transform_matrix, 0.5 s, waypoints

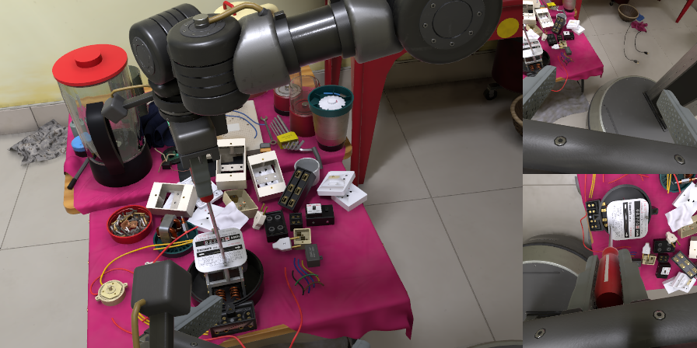R 447 -303 284, 0 0 -100, 22 -97 0, 20. L 369 46 428, -45 -74 -49, -87 50 5, 110. Camera 371 296 808, -1 -75 -66, -99 8 -9
right matrix: 0.975 0.224 -0.003 0.447 0.224 -0.975 -0.005 -0.303 -0.004 0.004 -1.000 0.284; gripper: 0.020
left matrix: -0.207 -0.867 -0.454 0.369 -0.449 0.496 -0.743 0.046 0.869 0.051 -0.492 0.428; gripper: 0.110

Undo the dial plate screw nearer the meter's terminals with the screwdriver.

right matrix: 0.262 0.965 0.004 0.439 0.965 -0.262 0.002 -0.296 0.003 0.003 -1.000 0.284; gripper: 0.000
left matrix: -0.207 -0.867 -0.454 0.369 -0.450 0.496 -0.742 0.045 0.869 0.051 -0.493 0.428
